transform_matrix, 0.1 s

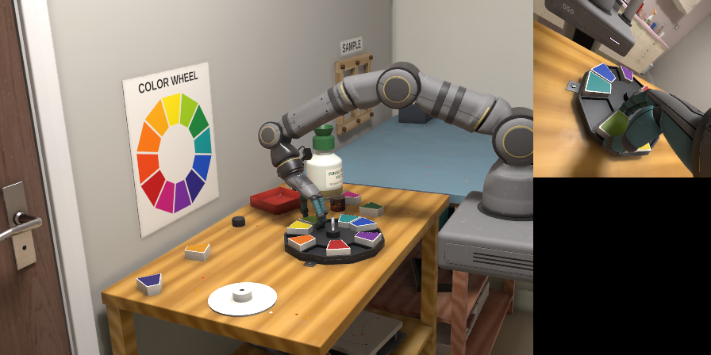R 478 114 32, -4 -9 -100, -86 52 -1, 46, tips 12 9 105, 17 68 105, 3 68 105. Base. Camera -123 1344 552, 48 -83 -29, -87 -49 -6
matrix: -0.516 -0.856 -0.040 0.478 -0.851 0.518 -0.090 0.114 0.098 -0.012 -0.995 0.032; gripper: 0.046; thumb: 0.012 0.009 0.105; index: 0.017 0.068 0.105; middle: 0.003 0.068 0.105
base: 0.000 0.000 0.000

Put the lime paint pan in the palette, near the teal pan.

matrix: -0.517 -0.855 -0.038 0.478 -0.850 0.518 -0.092 0.114 0.099 -0.015 -0.995 0.045; gripper: 0.050; thumb: 0.012 0.007 0.105; index: 0.017 0.071 0.105; middle: 0.003 0.070 0.105
